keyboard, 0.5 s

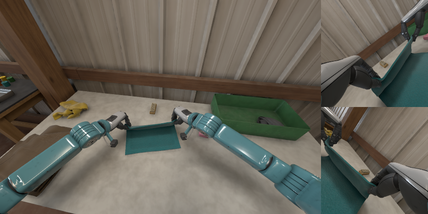R 72 479 428, -24 92 32, -36 -39 85, 0, tips 15 38 125, 22 51 126, 4 50 125. L -162 483 400, 25 91 33, -26 39 -88, 0, tips 15 -38 126, 21 -50 125, 5 -50 126. Base. Head -5 42. Camera 579, 0 67 74, 100 0 0

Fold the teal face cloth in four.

R> d5 f23 s29 i7 q2 L> d5 f22 s32 i7 e1 j1
